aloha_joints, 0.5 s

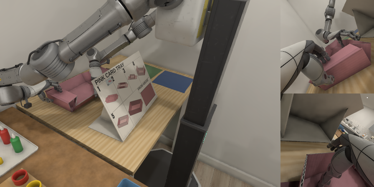R joints 48 9 -82 41 -58 69 62, 440 91 31, -19 18 -97, -70 66 26, 104, tips 9 -9 133, 25 113 135, 6 113 135, -12 113 131. L joints 34 38 -35 40 130 -85 -113, 566 294 66, 1 -59 -81, -1 81 -59, 48, tips 13 -19 134, 25 -83 136, 6 -83 135, -11 -83 131. Torso joints 940. Base. Camera -196 785 630, 40 -74 -54, -86 -51 7
[0.599, 0.669, -0.604, 0.700, 2.270, -1.491, -1.980, 0.46, 0.013, -0.019, 0.134, 0.025, -0.083, 0.136, 0.006, -0.083, 0.135, -0.011, -0.083, 0.131, 0.845, 0.162, -1.431, 0.720, -1.018, 1.197, 1.075, 1.00, 0.009, -0.009, 0.133, 0.025, 0.113, 0.135, 0.006, 0.113, 0.135, -0.012, 0.113, 0.131, 0.940, 0.000, 0.000, 0.000]

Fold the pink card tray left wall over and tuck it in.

[0.601, 0.667, -0.605, 0.695, 2.268, -1.491, -1.980, 0.45, 0.014, -0.019, 0.134, 0.025, -0.083, 0.136, 0.007, -0.080, 0.135, -0.011, -0.084, 0.131, 0.784, 0.225, -1.382, 0.839, -1.018, 1.009, 1.218, 1.00, 0.009, -0.011, 0.133, 0.025, 0.113, 0.135, 0.007, 0.112, 0.135, -0.012, 0.113, 0.131, 0.940, 0.000, 0.000, 0.000]
